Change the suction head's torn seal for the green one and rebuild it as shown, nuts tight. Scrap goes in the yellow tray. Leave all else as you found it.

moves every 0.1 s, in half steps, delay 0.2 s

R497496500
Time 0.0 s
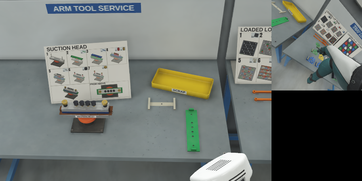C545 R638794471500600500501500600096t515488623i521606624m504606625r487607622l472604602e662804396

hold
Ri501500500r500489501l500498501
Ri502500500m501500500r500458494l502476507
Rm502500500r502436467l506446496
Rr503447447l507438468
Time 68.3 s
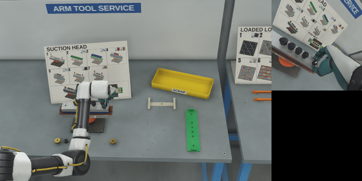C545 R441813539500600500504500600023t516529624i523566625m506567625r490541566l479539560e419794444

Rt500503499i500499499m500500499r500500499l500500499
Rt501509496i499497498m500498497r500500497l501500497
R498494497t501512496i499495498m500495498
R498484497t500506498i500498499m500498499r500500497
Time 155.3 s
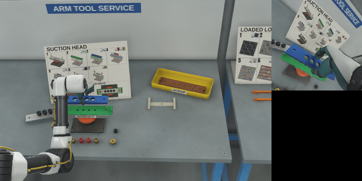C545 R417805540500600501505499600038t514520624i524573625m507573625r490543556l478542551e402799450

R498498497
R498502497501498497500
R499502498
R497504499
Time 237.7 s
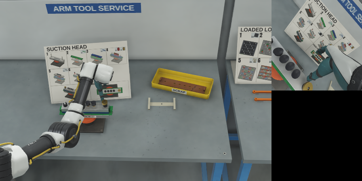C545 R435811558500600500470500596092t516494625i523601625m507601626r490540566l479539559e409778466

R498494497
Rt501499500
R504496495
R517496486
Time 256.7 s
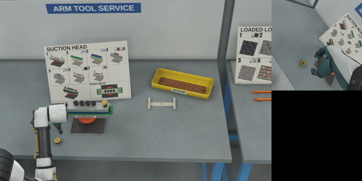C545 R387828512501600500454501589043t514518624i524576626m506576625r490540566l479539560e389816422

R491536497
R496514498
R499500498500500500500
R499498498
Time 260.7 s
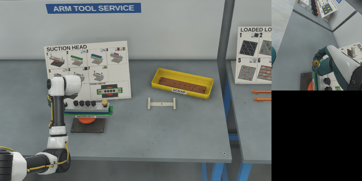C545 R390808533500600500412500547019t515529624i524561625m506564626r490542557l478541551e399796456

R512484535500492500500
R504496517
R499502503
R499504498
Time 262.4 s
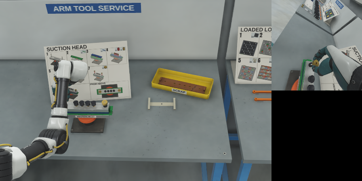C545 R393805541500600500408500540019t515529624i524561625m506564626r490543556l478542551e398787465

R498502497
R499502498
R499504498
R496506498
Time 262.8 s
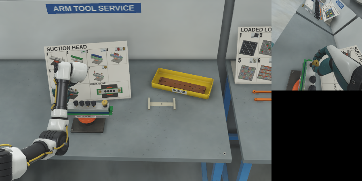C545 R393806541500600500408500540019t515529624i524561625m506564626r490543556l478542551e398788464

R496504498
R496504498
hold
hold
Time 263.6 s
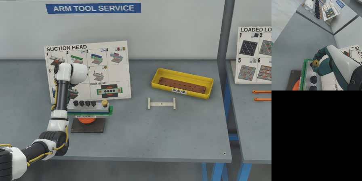C545 R393808541500600500408500540019t515529624i524561625m506564625r490543556l478542551e397789463

R498502497500508500500
R498500497500542500500
R499498498499580498500
R498496497499600498500
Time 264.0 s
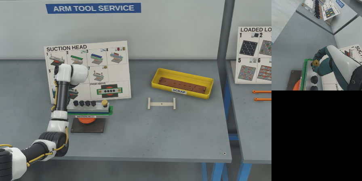C545 R393809541500600500411500545019t514529624i524560625m506564626r490543556l478542551e397792461

R499496496501598497500t503513497m500490496
R499496496502564499500
hold
hold
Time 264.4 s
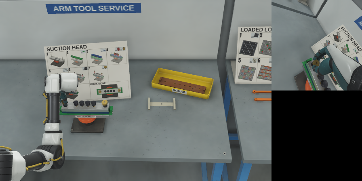C545 R393809541500600500457500590018t514530624i524561625m506566626r490543556l478542551e390801453

R501498497499502498500
hold
R499496496
Rt502508498i499495499m499491497
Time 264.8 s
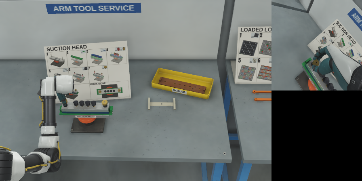C545 R393809541500600500462500593018t515530624i524561625m507565626r490543556l478542551e389801453

Rt501503500i500498500m500497499
Rt500499500i500501500m500501500
Rt500497500i500503500m500503500
Rt500495500i500505500m500504500
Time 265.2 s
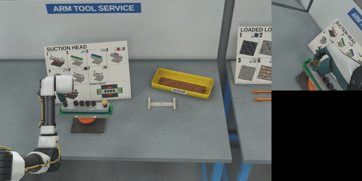C545 R393809541500600500462500593020t515530624i525562626m507566626r490543556l478542551e389801453

Rt500483500i500518499m500515499r500500503l500498504
R499498498t500473500i499533498m500529498r500499504l500499503
Rt500468500i499534499m500531498r500498507l501498506
Ri499521500m500520500r500499504
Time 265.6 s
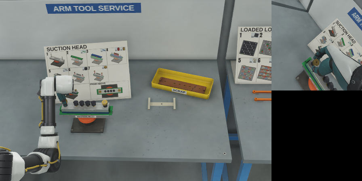C545 R393809540500600500462500593040t515520625i525574626m507576626r490542557l478541552e389801453

Rm500507500r500500504l500500503
Rr500500502l500500502
Rr500500502l500500502
R495496503r500500502
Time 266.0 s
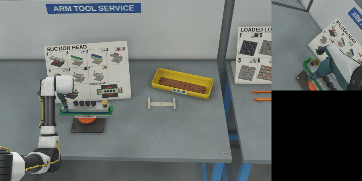C545 R393809541500600500462500593094t515492624i524602625m507601625r490541563l478540557e389801453

R487498531r500500502
R476500554r500499501
R465500548r500499501
R461498531l500500501
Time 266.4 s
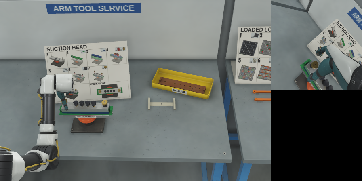C545 R391810547500600500462500593094t515492624i524601625m507601625r490541566l478539559e385798458

R467496527
R477496534t500506502
R495496542t498508502
R513498537t496509502
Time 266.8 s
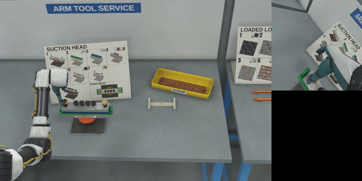C545 R384810554500600500463500593096t519487623i524601625m507601625r490540566l478539560e379794463

R530496516t494507501
R538496492t493504500
R529496468t498499499
R518496454t498493498
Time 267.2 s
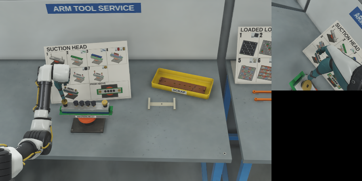C545 R389810558500600500463500593087t516500626i524601625m507601625r490540566l478539560e382791465

R499498452t501488497
R484498458t505486496
R467498479t508487496
R457498505t508493498
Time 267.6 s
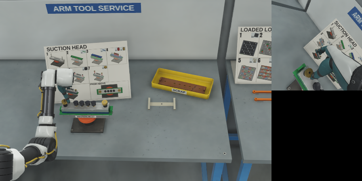C545 R391810550500600500462500593093t510494624i524601625m507601625r490540566l478539560e385796460

R466498528t502500501
R481498537t500503502
R500498539t497507503
R515496533t495508502
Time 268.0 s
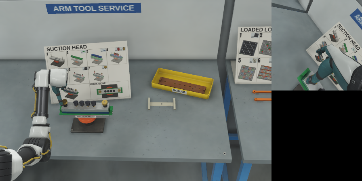C545 R384810554500600500462500593096t519487622i524601625m507601625r490540566l478539560e379794463

R529496512t492507502
R537496490t491504501
R528498469t497499500
R519498456t497493498
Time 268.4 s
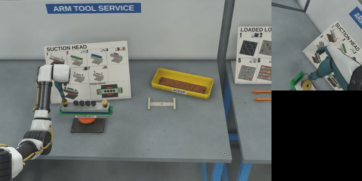C545 R389810558500600500463500593087t516500626i524601626m507601625r490540566l478539560e382791465

R501498451t501488497
R483498456t505487497
R466498477t508489498
R459498503t506495499
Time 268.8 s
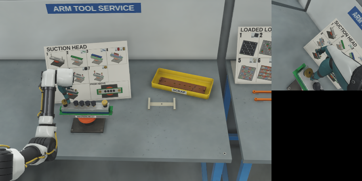C545 R391810550500600500462500593094t510493624i524601626m507601625r490540566l478539560e385797460

R467498527t502501501
R480498538t500504501
R498496540t498507502
R515496533t496508502
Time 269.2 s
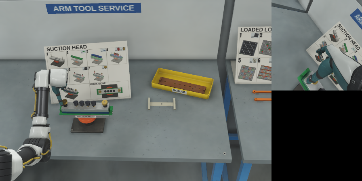C545 R384810554500600500462500593096t519487623i524601626m507601625r490540566l478539560e379794463

R531496513t494507502
R537496490t493503501
R529496468t497499500
R519498456t497493498
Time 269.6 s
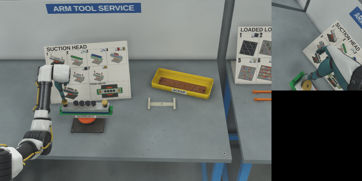C545 R389810558500600500463500593087t517500626i524601626m507601625r490540566l478539560e382791465

R501500451t500488497
R483498456t505487497
R466498477t508489498
R459498503t507495499
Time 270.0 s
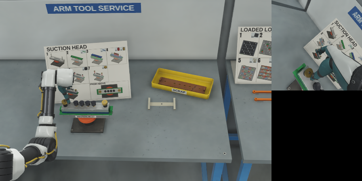C545 R391810550500600500462500593094t510493624i524601626m507601625r490540566l478539560e385797460

R466498528t502501501
R480498538t500504501
R500498539t498506502
R513496534t496508502
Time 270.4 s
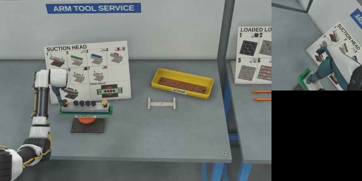C545 R384810554500600500462500593096t519487623i524601625m507601625r490540566l478539560e379794463

R513496520t493507502
Rt493503500
Rt499499500
hold
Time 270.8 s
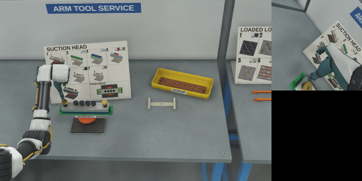C545 R386811559500600500463500593091t514495625i524601626m507601625r490540566l478539560e380790466

hold
Rt501499500
R508496494
R523496487
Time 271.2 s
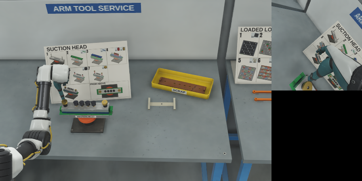C545 R386810559500600500462500593094t515493625i524601625m507601625r490540566l478539560e380790466

R529496476
R528500462
R514502452t495489497
R499506448t496480495
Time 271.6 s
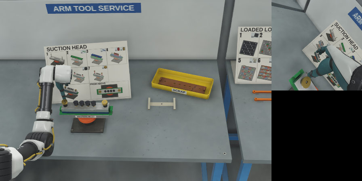C545 R390809556500600501462499593078t517508627i524601625m507601625r490540566l478539560e384793464

R479504461t504475495
R461500485t511479496
R460496515500500500500t507493499
R470496534t502504501
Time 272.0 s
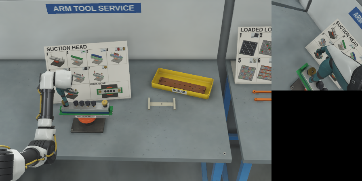C545 R388810549500600500462500593096t513486622i524601626m507601625r490540566l478539560e382797459

R489498541t500508503
R507498539t498509503
R524496525t495510503
R537496502t492507502
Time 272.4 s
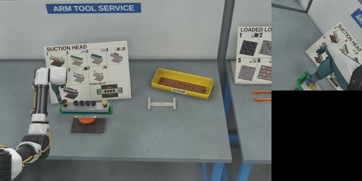C545 R384811557500600499462500593096t521489623i524601626m507601625r490540566l478539560e379792465

R536496478t491504500
R527498461t493500499
R511500452t494493498
R494500451t499487498
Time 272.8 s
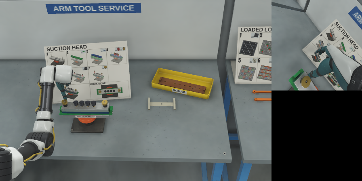C545 R391810556500600500462500593081t512505626i524601626m507601625r490540566l478539560e384793463

R477498465t505485498
R462498490t509489498
R460498515t509495499
R470498534t507499500
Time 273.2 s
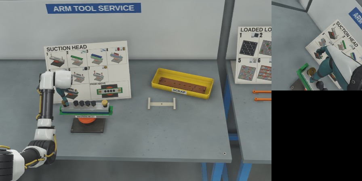C545 R388810549500600500462500592096t510489623i524601626m507601625r490540566l478539560e382797459

R489498541t504503501
R505496540t501507503
R524496525t497509503
R537496502t493508502
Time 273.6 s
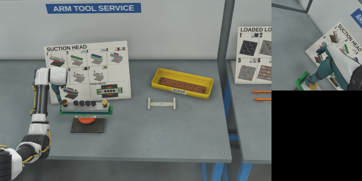C545 R384811557500600500462500593096t523486622i524601626m507601625r490540566l478539560e379792465

R538498477t490505501
R528500459t489500500
R514500452t490492498
R502504448t490483497
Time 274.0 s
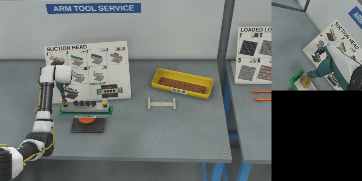C545 R390810556499600501462499593078t520509627i524601626m507601625r490540566l478539560e384793464

R494504456t496473495
R492502470t506469495
R490500485t512478495
Rt507496500
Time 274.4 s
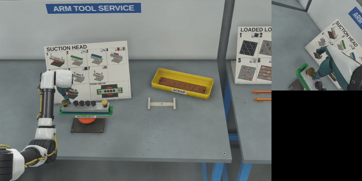C545 R391811549500600500462500592095t507491623i524601626m507601625r490540566l478539560e385797459

Rt505505502
Rt502509503
hold
hold
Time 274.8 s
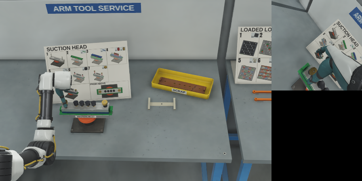C545 R390811549500600500462500592096t515489623i524601626m507601625r490540566l478539560e384797459

hold
R509494467500458500500
R520492443500416500500
R520492455500400500500
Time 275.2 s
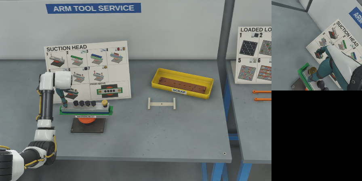C545 R390811547500600500452500588095t515492624i524601626m507601625r490540566l478539560e388797458

R509494482501406502500
R498494497499438503500
hold
R495496496500496500500
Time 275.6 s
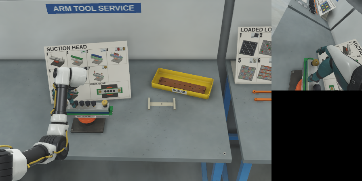C545 R394810541500600500410500543095t515492624i524601626m507601625r490540566l478539560e397790463

hold
R501496497
Rt500508500i500494500m500494500
Rt500514500i500488500m500488500
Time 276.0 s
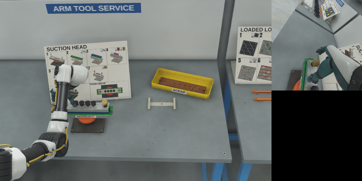C545 R393810541500600500409500542095t515492624i524601625m507601625r490540566l478539560e397789463

Rm500488500
Rt500512500i500490499m500488500
Rt500514500i500489500m500488500
Rt500514500i500488500m500488500
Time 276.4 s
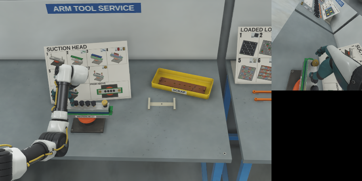C545 R393810541500600500409500542068t515506624i524589625m507588625r490540566l478539560e397789463

Rt500512500i500487500m500488500
Rt500509500i500488500m500488500
Rt500509500i500488500m500488500
Rt500509500i500488500m500488500
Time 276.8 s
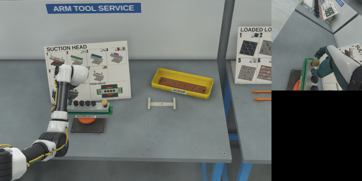C545 R393810541500600500409500542038t515521624i524573625m507573625r490540566l478539560e397789463

Rt500509500i500489500m500490500
Rt500508500i500494500m500498500
R498496497500506500500t501504499i500498499m499497498
R499498498500542500500t502516495i499493497m499491496r500500498l501500498
